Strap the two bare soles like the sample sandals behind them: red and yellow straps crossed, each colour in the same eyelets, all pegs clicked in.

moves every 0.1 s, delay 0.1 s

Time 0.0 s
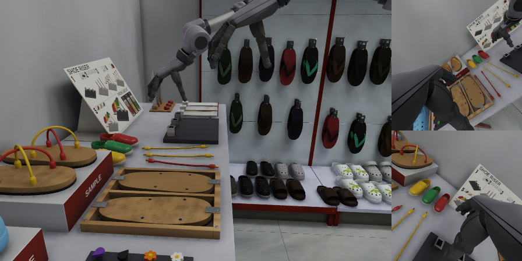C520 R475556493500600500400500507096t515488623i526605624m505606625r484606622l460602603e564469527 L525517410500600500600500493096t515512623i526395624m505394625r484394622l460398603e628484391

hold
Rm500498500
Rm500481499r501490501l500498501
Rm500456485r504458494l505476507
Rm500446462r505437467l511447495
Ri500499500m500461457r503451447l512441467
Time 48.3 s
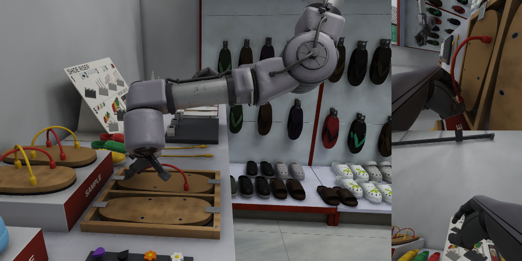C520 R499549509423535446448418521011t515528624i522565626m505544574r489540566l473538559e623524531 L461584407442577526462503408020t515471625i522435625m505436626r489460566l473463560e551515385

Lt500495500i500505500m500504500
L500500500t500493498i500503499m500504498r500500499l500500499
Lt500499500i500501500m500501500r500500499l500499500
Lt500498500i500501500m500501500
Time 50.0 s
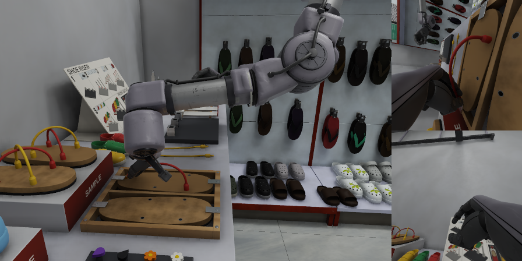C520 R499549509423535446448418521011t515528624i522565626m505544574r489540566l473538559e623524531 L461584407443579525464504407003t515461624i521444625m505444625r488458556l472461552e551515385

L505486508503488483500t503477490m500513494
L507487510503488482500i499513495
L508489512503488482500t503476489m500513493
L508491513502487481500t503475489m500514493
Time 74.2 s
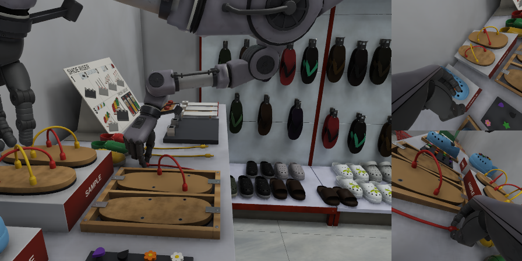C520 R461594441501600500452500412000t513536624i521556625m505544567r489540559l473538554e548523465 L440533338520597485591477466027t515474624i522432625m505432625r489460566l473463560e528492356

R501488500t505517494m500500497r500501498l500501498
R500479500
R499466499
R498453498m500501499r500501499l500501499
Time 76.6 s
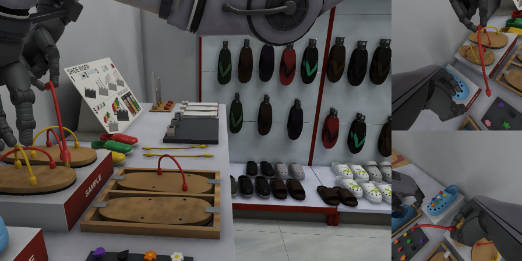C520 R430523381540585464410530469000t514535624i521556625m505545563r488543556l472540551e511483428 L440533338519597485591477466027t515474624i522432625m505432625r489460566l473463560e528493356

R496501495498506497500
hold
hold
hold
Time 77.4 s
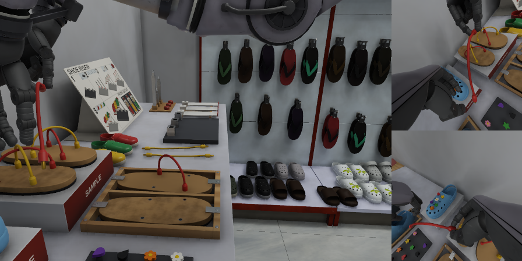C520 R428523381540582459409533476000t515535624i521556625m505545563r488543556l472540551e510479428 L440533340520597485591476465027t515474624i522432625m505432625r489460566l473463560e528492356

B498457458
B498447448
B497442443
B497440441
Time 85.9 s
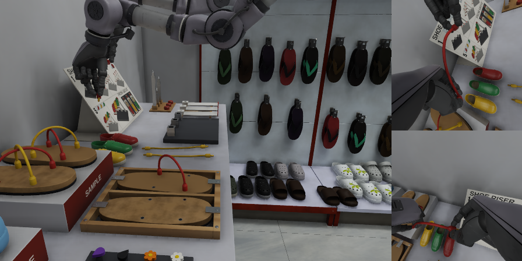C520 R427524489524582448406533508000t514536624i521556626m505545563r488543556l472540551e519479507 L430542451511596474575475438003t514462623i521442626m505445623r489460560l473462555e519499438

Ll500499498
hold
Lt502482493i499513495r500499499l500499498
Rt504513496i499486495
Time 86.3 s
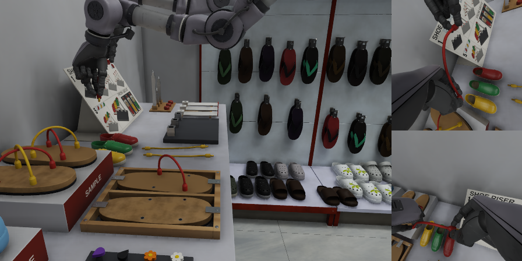C520 R427524489524582448406533508000t514536624i521556626m505545563r488543556l472540551e519479507 L430542451511596474575475438003t515461623i521441626m505446623r488459557l473461553e519499438

R500501500t501504499i499495499 L500499500
Rt500499500i500501500 Lm500505498r500499499l500499499
R500502500 L500498500
Ri500501499 L500498499
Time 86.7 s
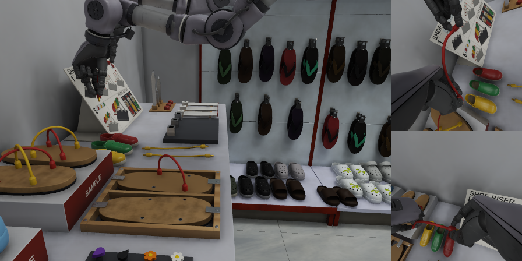C520 R427524489524582448406533508002t514534624i521558626m505545563r488543556l472540551e519479507 L430542451511596474575475438003t514461623i521441626m505446623r488458556l472461551e519499438

R500498502t500499500 L503501496501495501500
R500494504t500497500i500503500 L506504490502490502500
R505493505498502498500t501493500i501507500m500499503r500499503l500499502 L512509482502486503500
R511493505496504495500t501495500i501506500m500499507r500498506l500499504 L515512476502483504500
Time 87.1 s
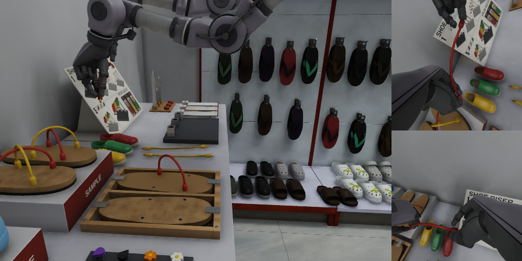C520 R427522490524582448406533508006t514532624i522560626m505545563r488543556l472540551e519479507 L432542448511597477581478445002t514461623i521441626m505446623r488457556l472460551e522501437

R516497503495505493500t500498500i500503500m500498507r500498506l500499505 L519514472503482504500t503481492i499514495m500506497
R516500500494506492500m500500506r500499506l500499505 L520514470503482504500t503483493
R516503498493506492500m500500504l500499504 L519514470503483504500
R517504499493506492500m500501503r500500503 L519514471503482504500m500505498
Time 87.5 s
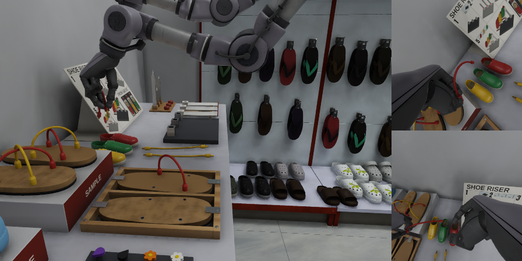C520 R433521491528575439411544513011t515528624i522565626m505543572r489540564l473538558e522485508 L440548436510598485594485468002t515461623i521441626m505446623r488457556l472460551e533512432

R517505498493506491500 L521515471503482503500
R516506498493506491500 L521515472503482503500
R516507498493506491500m500500501 L521514471502482504500
R517508498494506492500 L522514472502482504500
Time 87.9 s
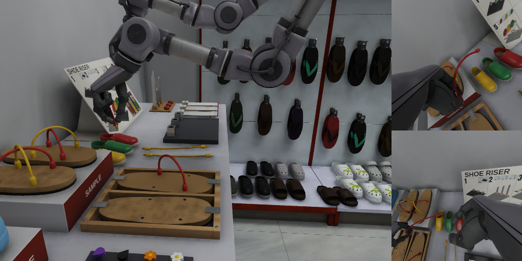C520 R441523490530564429419556516011t515529624i522565626m505544574r489540566l473538559e526491508 L449555424508599492599491494002t515461623i521441626m505447623r488457556l472460551e546520426

R516508499494506492500 L522514472503483504500
R515509499493507491500 L522513472503482504500
R514511500493507491500 L522513473503482504500
R514512501493506492500 L524514473503482504500
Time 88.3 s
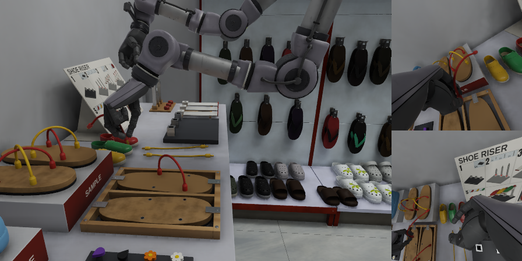C520 R448526489530553421429568518011t515529624i522565626m505544574r489540566l473538559e530497509 L458560412503600498598497521002t515461623i521441626m505447623r488457556l472460551e558526418

R513513501493506492500 L525513474502483504500
R512514503493506492500 L526512475502482504500
R511515504494506492500 L527512477503482504500
R510515504494506492500 L528511477503482504500
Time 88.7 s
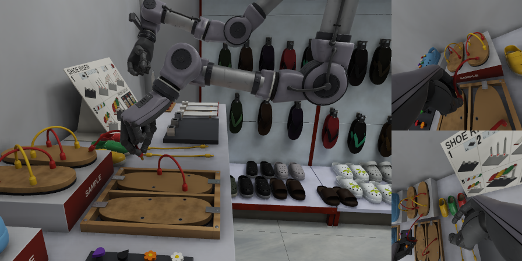C520 R453532490528541413439577517011t515529624i522565626m505544574r489540566l473538559e535502511 L469566401497600502588502547002t515461623i521441626m505447623r488457556l472460551e572528411

R509516504493507492500 L530510479503482504500
R508517505493507491500 L531510482503482504500
R507517506493506491500 L532512484503482504500
R506517507493506492500 L531514485503482504500
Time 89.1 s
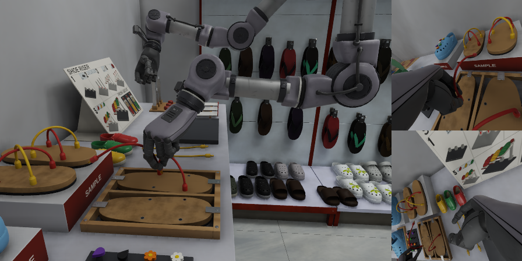C520 R457538491524528407451586514011t515529624i522565626m505544574r489540566l473538559e539506515 L482571392490599505573504569002t515461623i521441626m505447623r488457556l472460551e585528406

R506517507494507492500 L527519487503482504500
R505517507494507492500 L522523489503482503500
R503512505494506493500 L513520494502485503500
R501509504495505494500 L506514498502488503500
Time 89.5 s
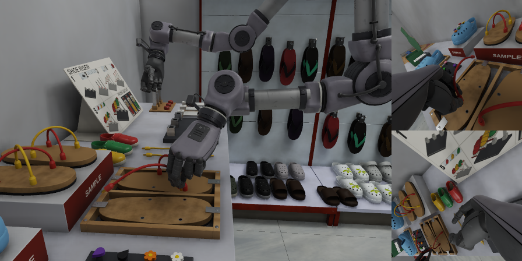C520 R459545494517516403463593509011t515529624i522565626m505544574r489540566l473538559e541508520 L493579387483598506552504585002t515461623i521441626m505447623r488457556l472460551e595526404

L502507500501493502500
hold
L499500499
R500500500
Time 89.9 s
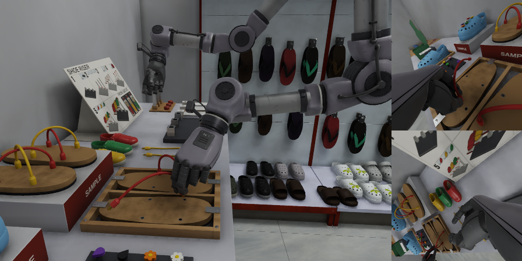C520 R459547494514512402467594507011t515529624i522565626m505544574r489540566l473538559e541509521 L493581387480598505544504590002t515461623i521441626m505447623r488457556l472460551e596526405

hold
hold
hold
hold
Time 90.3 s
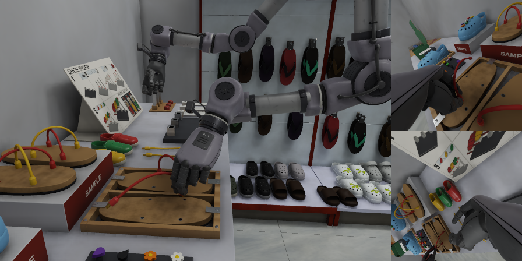C520 R459547494514513402467594507011t515529624i522565626m505544574r489540566l473538559e541509521 L493582387480598505544504590002t515461623i521441626m505447623r488457556l472460551e596526405

R500500498
hold
L500500500
hold
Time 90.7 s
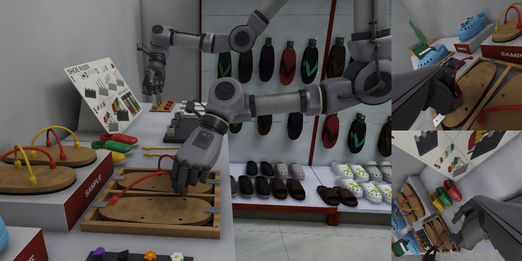C520 R459547494514513402467594507011t515529624i522565626m505544574r489540566l473538559e541509521 L493581387480598505544504590002t515461623i521441626m505447623r488457556l472460551e596526405

hold
hold
hold
L502502504496500503500
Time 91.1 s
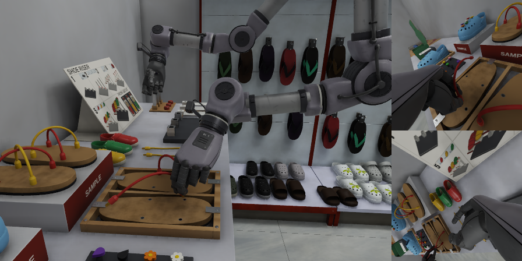C520 R459547494514513402467594507011t515529624i522565626m505544574r489540566l473538559e541509521 L493582387480598505544504590002t515461623i521441626m505447623r488457556l472460551e596526405

L505503507492500507500
L507505510490501509500t502481493i499515495m500506497
L506505509490501509500
L503504505t502482493m500505497
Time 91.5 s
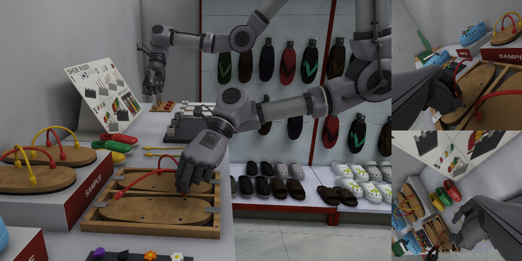C520 R459547494514513402467594507011t515529624i522565626m505544574r489540566l473538559e541509521 L495583389471595494544519588002t515461623i521441626m505447623r488457556l472460551e599526410

L501505502m500505498
L500505500
L500505500m500501500
L500505500t503482493m500501500
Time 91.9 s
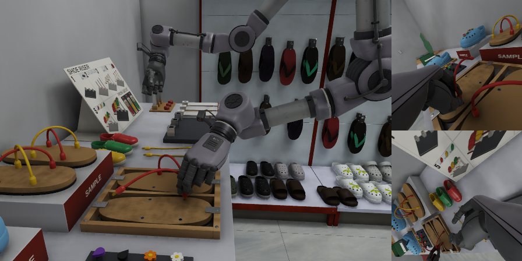C520 R459547494514513402467594507011t515529624i522565626m505544574r489540566l473538559e541509521 L495585390468594491543523587000t514460623i522440627m505452621r488457556l472460551e600525411

L501506500t503481492i499517494
L502506500500500500500t503479491i498519493m500502499
Lt503476489i498521492m500504498
Lt504475489
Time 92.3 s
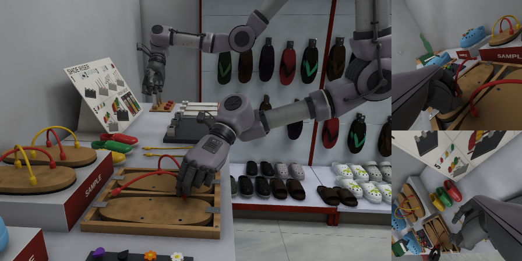C520 R459547494514513402467594507011t515529624i522565626m505544574r489540566l473538559e541509521 L495586390467594491543523587000t515459623i522439627m505452621r488457556l472460551e600525411

L502503500
Li498522492m500504498
hold
hold
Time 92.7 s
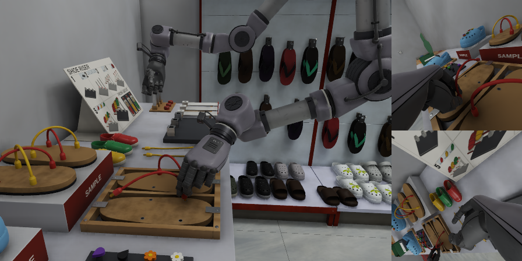C520 R459547494514513402467594507011t515529624i522565626m505544574r489540566l473538559e541509521 L495586390467594491543523587000t515458623i522439627m505452621r488457556l472460551e600525411

Lt505468482i498527488m500509495
L502504501t506466481i498528488m500510495
L502506501
L503508501t506466480i498529488
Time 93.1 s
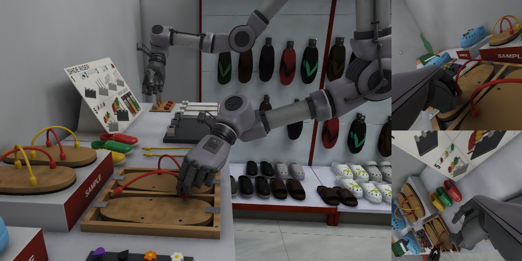C520 R459547494514513402467594507011t515529624i522565626m505544574r489540566l473538559e541509521 L495586390467594491543524587000t514458623i522439627m505453621r488457556l472460551e600525411

L504510501
L505512501500500498500
L506513501
L507514501
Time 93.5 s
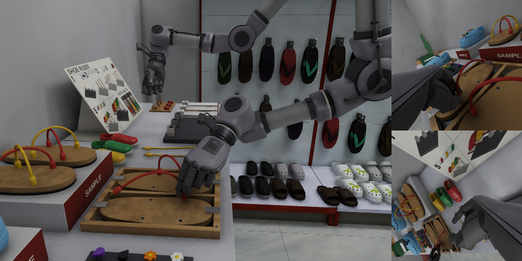C520 R459547494514513402467594507011t515529624i522565626m505544574r489540566l473538559e541509521 L495587391467594490544524587000t515456622i522437628m505454621r488457556l472460551e600525411

L507514500
hold
hold
hold
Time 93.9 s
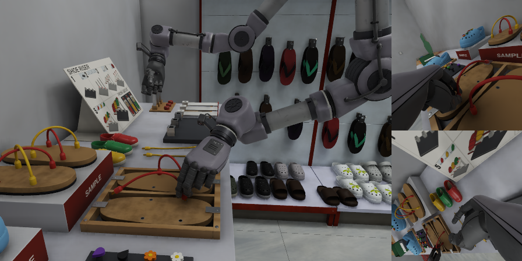C520 R458547494514513402467594507011t515529624i522565626m505544574r489540566l473538559e541509521 L495587391466594490543525587000t515455622i522437628m505454621r488457556l472460551e600525411

hold
L507514500
L507515501498499497500t506466479i497534485m500510494
L507516503495499496500t506465478
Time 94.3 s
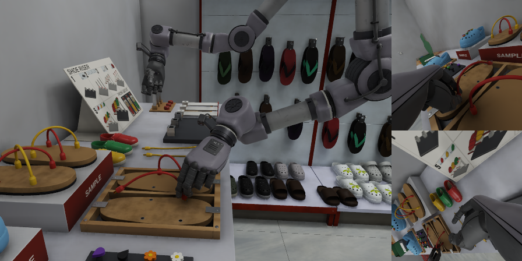C520 R458547494514513402467594507011t515529624i522565626m505544574r489540566l473538559e541509521 L495587391466593490543525587000t515455622i522436628m505454621r488457556l472460551e601525411

L506516502497500493500
R502501501 L505515500502500490500m500510494
L504513496507499491500
L505513495510499495500
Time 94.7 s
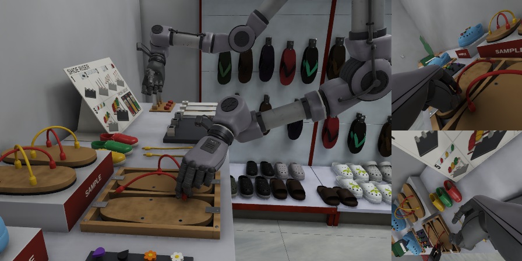C520 R459547494514513402467594507011t515529624i522565626m505544574r489540566l473538559e541509521 L495588392473595488545524586000t515453621i522435628m505455620r488457556l472460551e598526413

L507513494510500500500
L509514495508500505500
L510514497503499507500
L511515498498499507500
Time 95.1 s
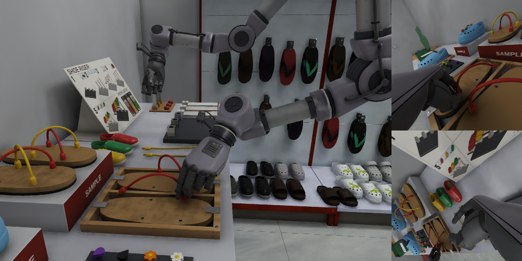C520 R458547494514513402467594507011t515529624i522565626m505544574r489540566l473538559e541509521 L495587391467594499544517588000t516453621i522435628m505456620r488457556l472460551e601525410

L509515501493499504500
L508514502491499500500
L505513502492499495500
L503512500496500491500
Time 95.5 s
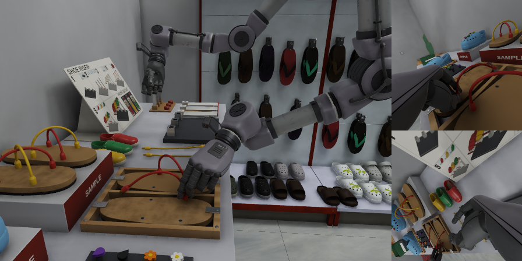C520 R458547494514513402467594507011t515529624i522565626m505544574r489540566l473538559e541509521 L496588391460591488542529586000t516452621i522434628m505456620r488457556l472460551e602525411

L503511498502500491500
L504511496506499495500
L505511496505499497500
L505511497
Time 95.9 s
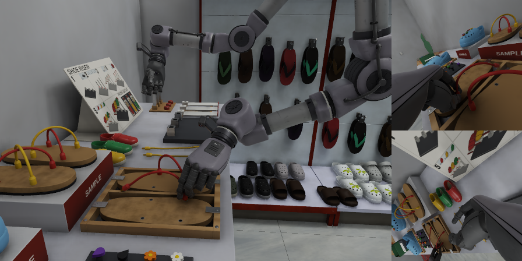C520 R459547494514513402467594507011t515529624i522565626m505544574r489540566l473538559e541509521 L496588392466594490543525587000t516452621i522435628m505456620r488457556l472460551e600525412

hold
hold
hold
hold
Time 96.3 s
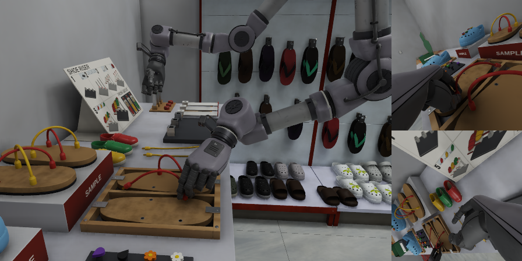C520 R459547494514513402467594507011t515529624i522565626m505544574r489540566l473538559e541509521 L496588392467594491543524587000t516452621i522435628m505456620r488457556l472460551e600525412

L501505496501500499500t505470482i497535486m500508495
L498499495t505472484i497531489m500506496
L498498495500500499500t503481490i498525491m500501499r500501502l500500502
L498497496t501500499i499509496m500489503r500502506l501502505
